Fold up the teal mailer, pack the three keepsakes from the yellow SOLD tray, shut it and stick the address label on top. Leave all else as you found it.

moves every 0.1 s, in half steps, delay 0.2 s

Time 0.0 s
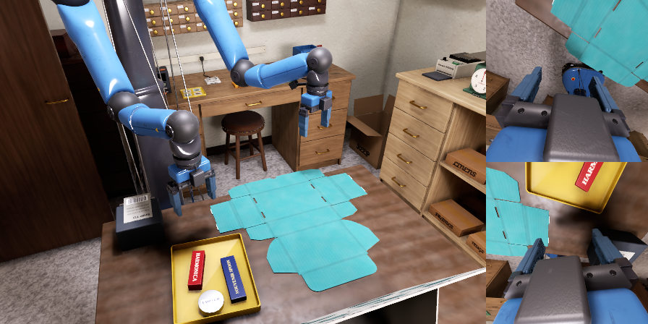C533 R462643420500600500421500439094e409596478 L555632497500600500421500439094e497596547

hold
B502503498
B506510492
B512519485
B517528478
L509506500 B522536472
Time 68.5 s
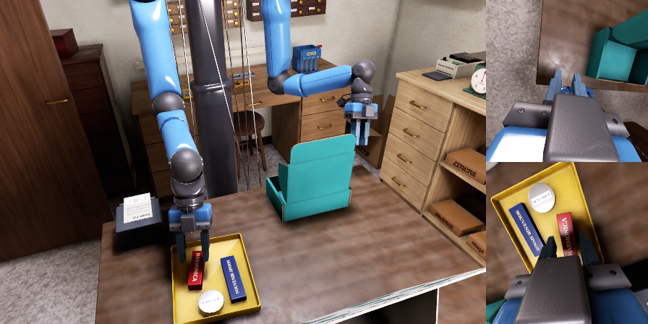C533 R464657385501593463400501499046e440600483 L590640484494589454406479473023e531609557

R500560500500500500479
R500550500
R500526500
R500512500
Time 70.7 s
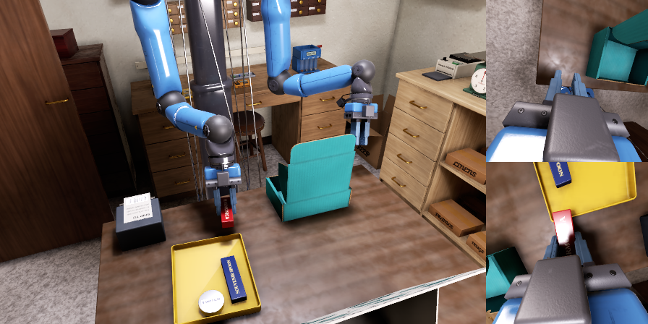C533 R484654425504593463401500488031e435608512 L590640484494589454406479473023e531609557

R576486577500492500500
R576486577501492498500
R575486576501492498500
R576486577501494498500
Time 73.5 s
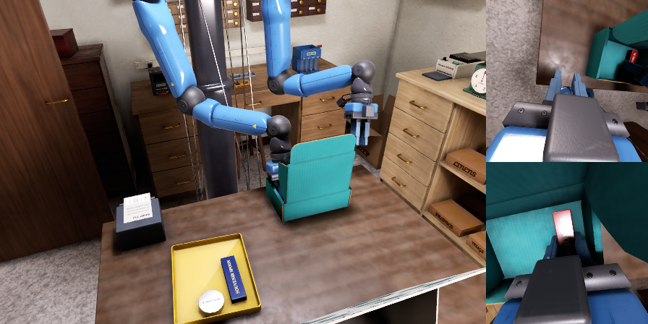C533 R528668448510593464404500473036e453605508 L590640484494589454406479473023e531609557

hold
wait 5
R497500501
hold
hold
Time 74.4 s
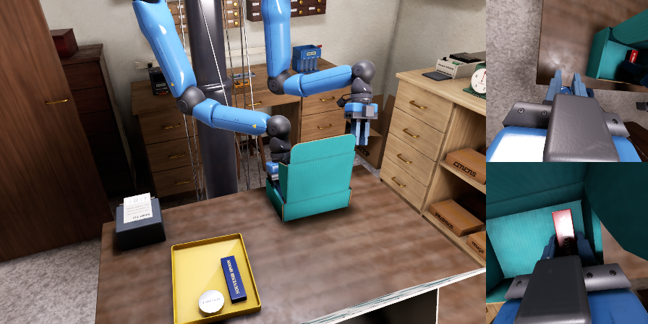C533 R528668448510593464404500473038e452605508 L590640484494589454406479473023e531609557

R500498500
R500492500
R499454506
R493414512
R482404520502500501500
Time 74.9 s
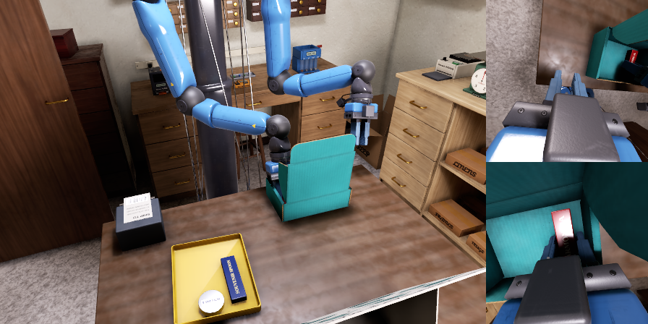C533 R527667448510593464404500473038e452605508 L590640484494589454406479473023e531609557

R468410526504500502512
R452420531504500502500
R441432530504500502500
R438450510504500500500
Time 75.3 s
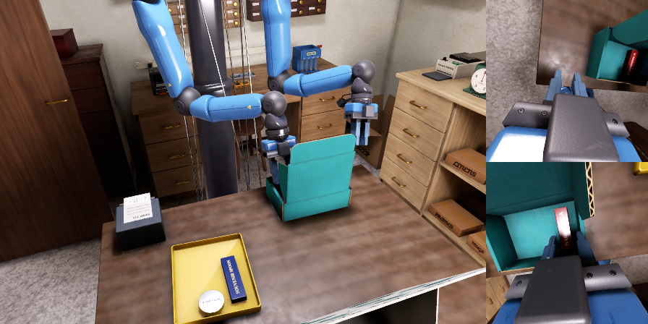C533 R525650451510593465404500473038e448606511 L590641484494589454406479473023e531609557

R441466484504500502500
R445480455504502502500
R448490429504502502500
R450496416505500503500
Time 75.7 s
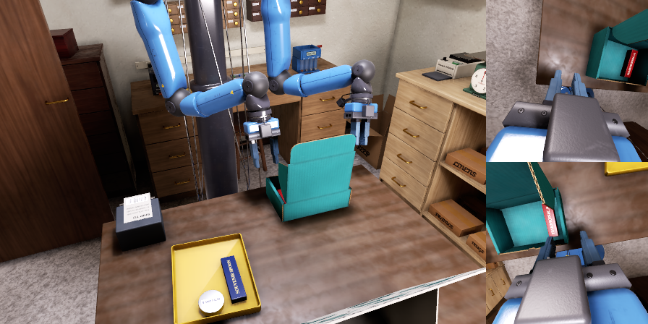C533 R512637455510594467404501473050e441608513 L590640484494589454406479473023e531609557

R450500412505500503500
R449500409504502502500
R450500407504502502500
R456506408
